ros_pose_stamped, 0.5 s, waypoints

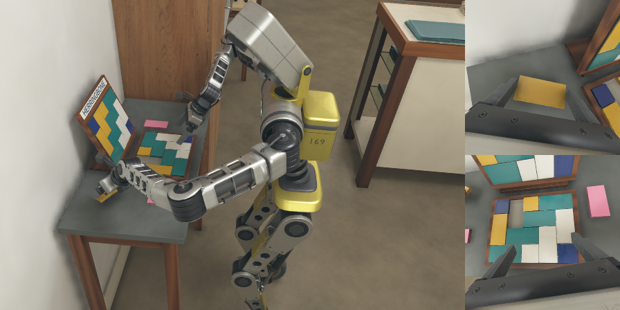R 408 -160 90, 54 11 -83, 19 -98 -1, 110. L 602 141 58, 55 -34 -77, -53 -85 0, 98. Base. Camera 167 1082 1017, 2 -77 -63, -100 -7 6
right_pose: {position: {x: 0.4081, y: -0.1603, z: 0.0899}, orientation: {x: -0.954, y: -0.089, z: -0.286, w: 0.029}}
right_gripper: {position: 0.1097}
left_pose: {position: {x: 0.6022, y: 0.1407, z: 0.0580}, orientation: {x: 0.904, y: -0.257, z: 0.328, w: 0.094}}
left_gripper: {position: 0.0976}
base: {forward: 0.0000, left: 0.0000, turn_left: 0.000}

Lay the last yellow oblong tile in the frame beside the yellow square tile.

right_pose: {position: {x: 0.4216, y: -0.2669, z: 0.1262}, orientation: {x: -0.944, y: -0.161, z: -0.283, w: 0.050}}
left_pose: {position: {x: 0.5587, y: 0.0592, z: 0.0581}, orientation: {x: 0.838, y: -0.425, z: 0.305, w: 0.153}}
left_gripper: {position: 0.0917}
